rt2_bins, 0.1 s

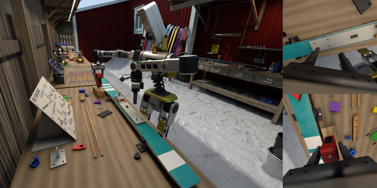R 317 -448 191, 0 1 -100, 98 -19 0, 56. L 351 113 176, 1 0 -100, -68 -74 0, 65. Base. Camera 862 703 515, -64 -68 -36, -74 67 6

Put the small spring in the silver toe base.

0 128 128 134 128 128 128 126 128 128 128 128 128 128 104 128 128 128
